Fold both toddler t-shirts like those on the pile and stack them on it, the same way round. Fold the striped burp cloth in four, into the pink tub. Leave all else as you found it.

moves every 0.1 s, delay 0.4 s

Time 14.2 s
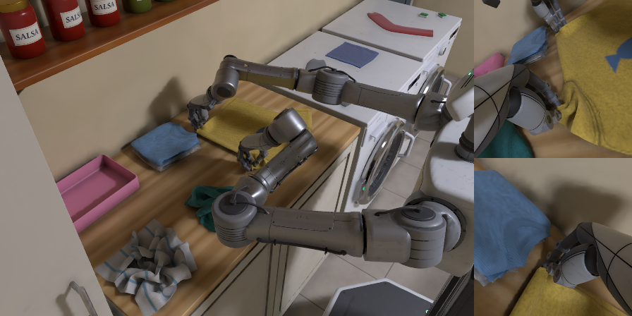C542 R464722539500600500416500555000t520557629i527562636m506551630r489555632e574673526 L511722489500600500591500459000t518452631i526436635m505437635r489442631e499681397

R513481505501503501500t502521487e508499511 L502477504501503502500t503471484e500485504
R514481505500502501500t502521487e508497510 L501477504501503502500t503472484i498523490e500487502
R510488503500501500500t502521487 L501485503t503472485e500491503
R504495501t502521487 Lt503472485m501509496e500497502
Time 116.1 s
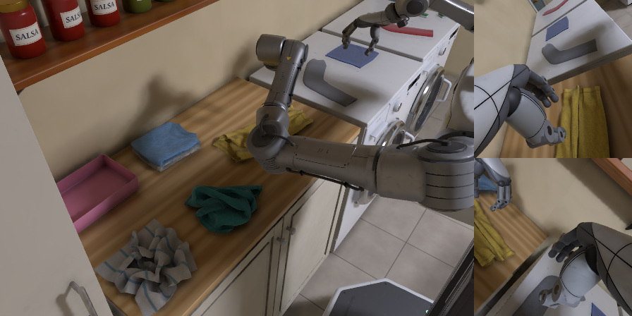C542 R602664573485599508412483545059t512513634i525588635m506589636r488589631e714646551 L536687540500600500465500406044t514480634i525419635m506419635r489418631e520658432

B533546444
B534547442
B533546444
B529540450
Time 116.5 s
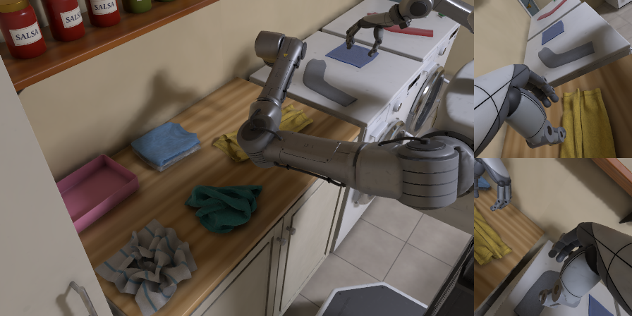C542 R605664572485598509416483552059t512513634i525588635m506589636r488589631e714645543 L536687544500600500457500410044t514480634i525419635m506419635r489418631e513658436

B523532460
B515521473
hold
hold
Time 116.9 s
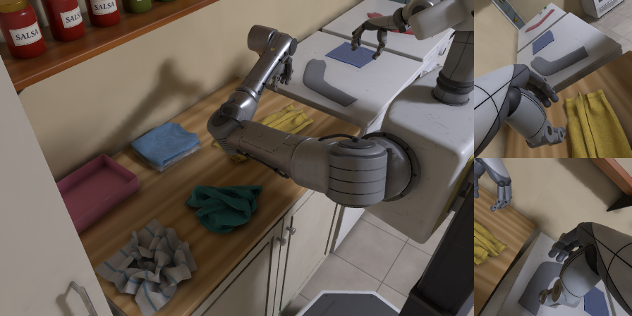C542 R609664568487599512426483565059t512513634i525588635m506589636r488589631e712646521 L536687552500600500442500418044t514480634i525419635m506419635r489418631e496658450

hold
hold
hold
hold
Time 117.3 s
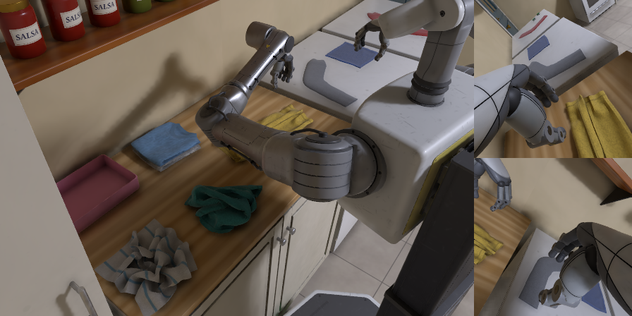C542 R610664566488599512431483570059t512513634i525588635m506589636r488589631e710646510 L536687555500600500437500422044t514480634i525419635m506419635r489418631e489658458

hold
hold
hold
R500501498 L500501498
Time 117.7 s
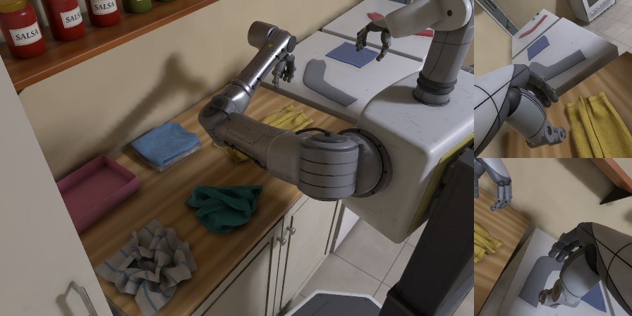C542 R611664566488599512431483570059t512513634i525588635m506589636r488589631e710646510 L537687555500600500437500422044t514480634i525419635m506419635r489418631e489658458

R499507498e499508502 L499508498e502508501
R499516498e499517501 L498516498e502516501
R500523499e500522500 L499523499e502521501
R500523499e500522500 L500523499e502522501
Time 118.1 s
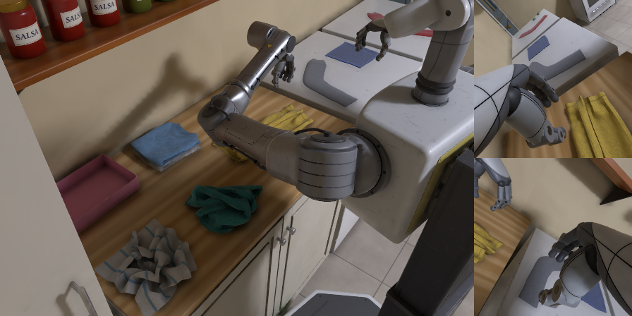C542 R611664566488599512431483570059t512513634i525588635m506589636r488589631e710646510 L537687555500600500437500422044t514480634i525419635m506419635r489418631e489658457

R500521498e499522501 L501521498e502522501
R500517498e499520502 L500517498e502519502
R500511498e499516503 L500512498e501515503
hold
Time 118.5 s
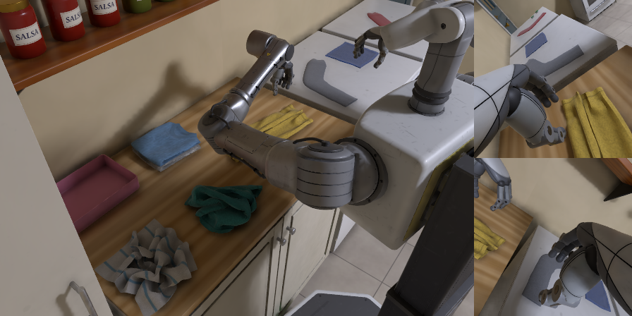C542 R611673566488599512431483570059t512513634i525588635m506589636r488589631e710652510 L537695555500600500437500422044t514480634i525419635m506419635r489418631e489664457

hold
hold
hold
L500499499
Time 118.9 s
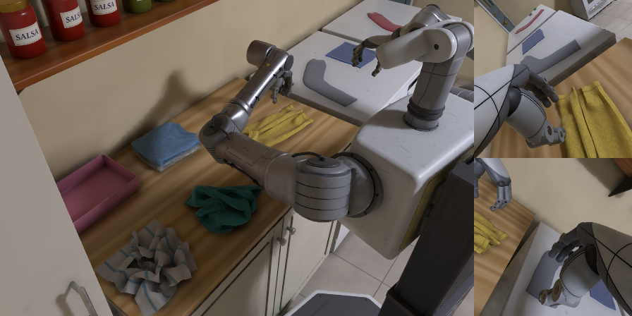C542 R611680566488599512431483570059t512513634i525588635m506589636r488589631e710660510 L537702555500600500437500422044t514480634i525419635m506419635r489418631e489673457

L502501500i500499500m500499500r500501500
L509506502500502500500t500496500i500501500m500501500
L515510504501503499500t500500501i500499500m500500501
L516511505501504499500t500499500i500500501
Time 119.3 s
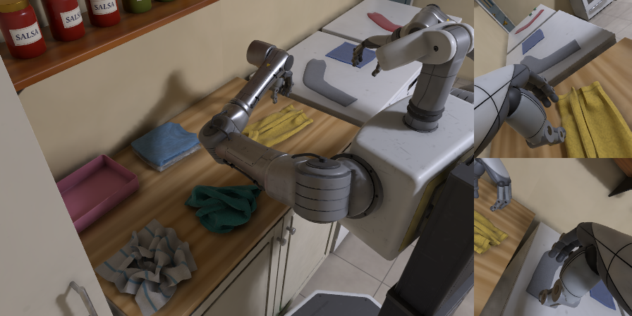C542 R611679566488599512431483570059t512513634i525588635m506589636r488589631e710661510 L537702555500600500437500422044t514480634i525419635m506419635r489418631e488673457

L516511505501504500500t500494499i500504500m500502500r500501500
L514511504501503500500t500499500i500502500
L514510504501503499500t500499500r500502500
L513510504501504499500t500503500i500500501r500501500
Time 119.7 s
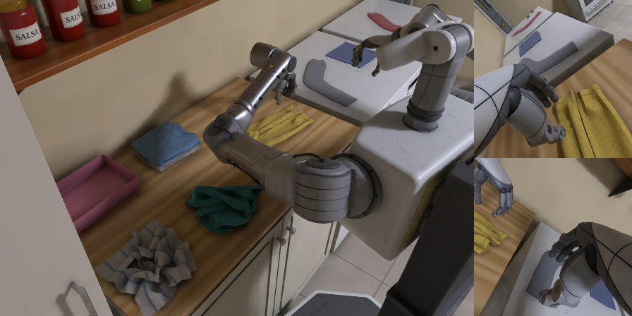C542 R611679566488599512431483570059t512513634i525588635m506589636r488589631e710661510 L541705557501600501435501424043t514478634i525419635m506419636r489419631e491674459

L512510503500504500500t500501500i500499500r500501500
L510509502500503500500t500496500i500503500m500501500
L510509502501503499500t500501500i500502499m501500500r500501500
L507509502501504499500t500497500i500504500m500501500
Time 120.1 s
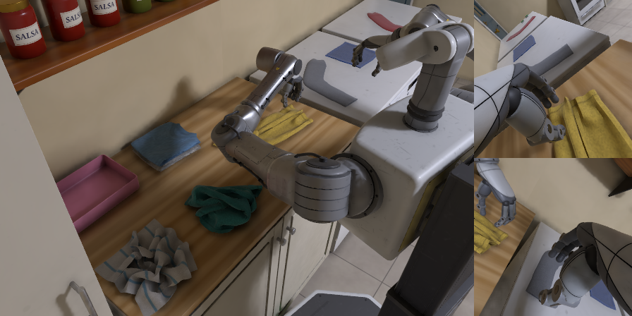C542 R611679566488599512431483570059t512513634i525588635m506589636r488589631e710661510 L548710560501600501431502428039t514476634i525420635m506421635r489420631e496675461

L506509501501504499500t500501500i500501500
L504508500501503500500t500498500r500501500
L503508499501503500500t500501500i500499500m500501500
L501508499
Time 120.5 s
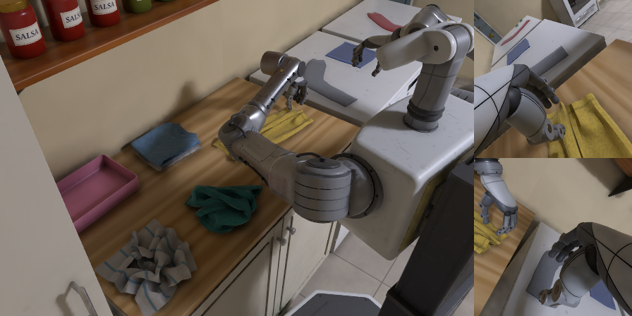C542 R611679566488599512431483570059t512513634i525588635m506589636r488589631e710661511 L552715562502600502427503432037t514476634i525423635m507421635r489421631e501676463

L501508499
L501507498
L501507498500500500500
L500507499
